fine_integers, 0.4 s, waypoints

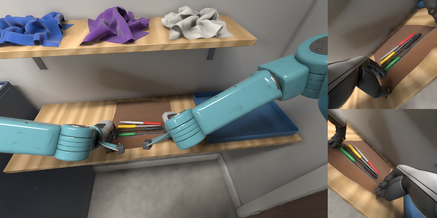R 450 -61 39, 2 0 -100, 100 0 2, 0, tips 13 40 124, 21 44 123, 2 46 125. L 457 143 15, 1 0 -100, -100 0 -1, 33, tips 15 -23 124, 21 -70 126, 4 -71 125. Base. Camera 167 -9 490, 67 -8 -74, -12 -99 0
45040,-6056,3911,22128,22026,212,0,1256,3972,12395,2060,4386,12330,243,4621,12520,45655,14329,1502,-22148,22209,-114,3326,1480,-2266,12444,2097,-7048,12569,379,-7138,12531,0,0,0

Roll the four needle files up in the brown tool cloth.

45065,-6057,3861,22127,22028,204,7,1855,6509,11266,1894,3083,11609,522,3749,12050,45629,14389,1308,-22162,22211,-73,2101,1478,-2900,12447,2097,-6157,12583,380,-6437,12536,-12,-25,1
